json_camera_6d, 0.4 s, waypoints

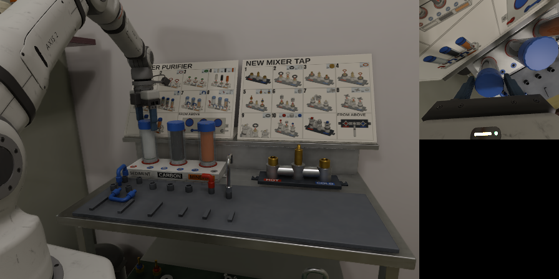R -213 -47 946, 4 97 25, 72 14 -68, 67. Camera 343, -4 -97 -25
{"arm": {"position": [-0.213, -0.047, 0.946], "rotation": [0.693, -0.207, 0.690, 0.719, 0.142, -0.680], "gripper": 0.067}}

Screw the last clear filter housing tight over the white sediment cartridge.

{"arm": {"position": [-0.213, -0.046, 0.945], "rotation": [0.315, -0.253, 0.915, 0.948, 0.045, -0.314], "gripper": 0.047}}
